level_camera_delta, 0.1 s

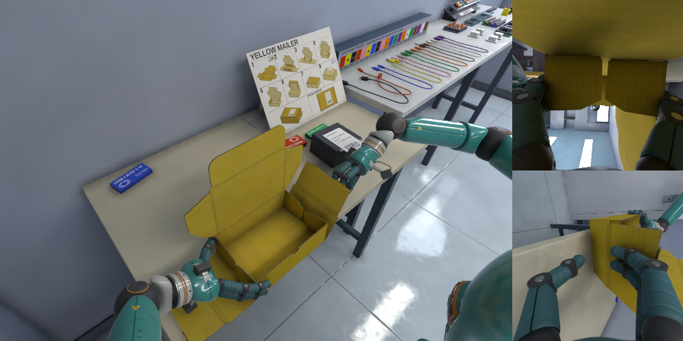R 206 571 517, -63 54 -55, -41 -84 -36, 37, tips 0 -28 145, 12 26 147, -12 26 146. L -29 597 336, 70 43 57, -63 0 78, 126, tips 0 90 135, 12 -73 146, -12 -73 144. Base. Camera 1444, 0 68 73, 100 0 0

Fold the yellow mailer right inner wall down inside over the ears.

R479489480500500500499t500501500i500500500m500500500 L500500500500500500500t500481509i500524506m500512504 B500500500
